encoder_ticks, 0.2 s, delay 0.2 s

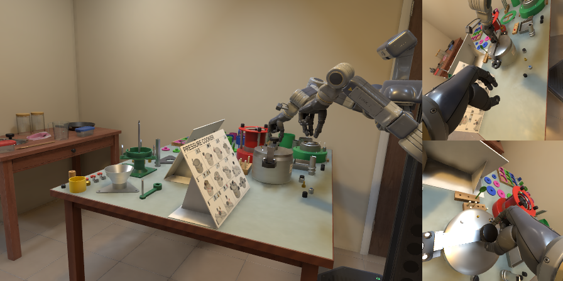R joints 0 106 -103 77 75 -95 110, 530 9 212, -1 -1 -100, 81 -58 0, 28, tips 11 16 124, 15 72 125, 7 45 63, -10 43 56, -22 42 51. L joints 90 85 -54 101 116 -97 -33, 358 352 312, 0 0 -100, -62 79 0, 21, tips 15 -29 124, 24 -65 125, 6 -65 126, -10 -40 66, -22 -39 60. Torso joints 559. Base. Camera 368 1457 493, 32 -92 -21, -94 -33 4
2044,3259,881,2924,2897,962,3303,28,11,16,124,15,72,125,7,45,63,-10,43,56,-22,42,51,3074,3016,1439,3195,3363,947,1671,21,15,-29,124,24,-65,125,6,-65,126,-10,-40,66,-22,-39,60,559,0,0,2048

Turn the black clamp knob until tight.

2042,3258,881,2921,2897,962,3305,38,13,8,124,15,81,125,7,44,67,-10,42,57,-22,41,53,3075,3016,1440,3196,3364,947,1671,21,15,-29,124,24,-65,125,6,-65,126,-10,-40,65,-21,-39,59,559,0,0,2048
